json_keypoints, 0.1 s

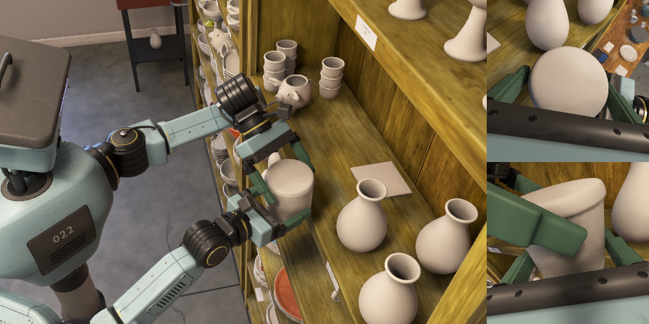R 421 362 1508, 17 98 -6, 98 -17 -1, 95. L 421 361 1557, 75 -5 -66, -5 -100 1, 110. Camera 785 -179 2237, -49 53 -69, 74 68 0
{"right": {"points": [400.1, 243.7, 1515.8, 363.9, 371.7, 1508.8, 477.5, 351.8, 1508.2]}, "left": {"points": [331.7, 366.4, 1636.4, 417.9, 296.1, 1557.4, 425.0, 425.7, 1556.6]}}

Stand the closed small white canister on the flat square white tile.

{"right": {"points": [399.8, 243.4, 1516.3, 368.4, 370.5, 1509.6, 472.6, 352.2, 1509.1]}, "left": {"points": [330.0, 369.2, 1622.4, 415.2, 297.1, 1545.0, 428.7, 423.7, 1546.7]}}
